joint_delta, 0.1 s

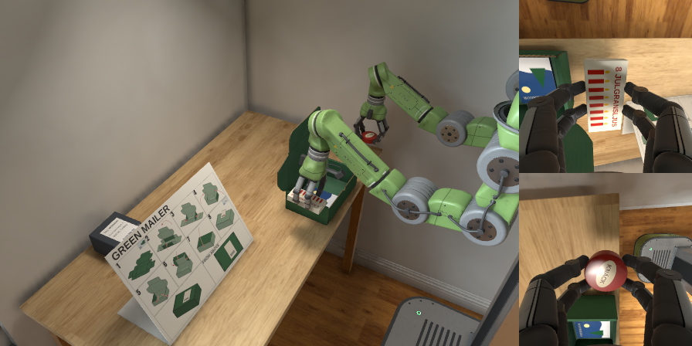R joints 12 -3 65 51 120 147 -72, 525 -295 121, 0 0 -100, -100 0 0, 43, tips 18 -29 147, 18 30 146, -18 28 146, -18 -27 146. L joints -7 -1 64 56 103 155 26, 546 183 164, 8 16 -98, -1 99 16, 48, tips 19 31 146, 18 -32 146, -18 -32 146, -18 31 146. Torso joints 700. Base. Camera 143 1067 1042, 42 -65 -63, -84 -54 -1

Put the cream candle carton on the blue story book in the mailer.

R500500499500501500500485t499510498i501486497m501487497r501512497 L443525461488496515545485t500492498i500514497m500513497r500488498 B500500500
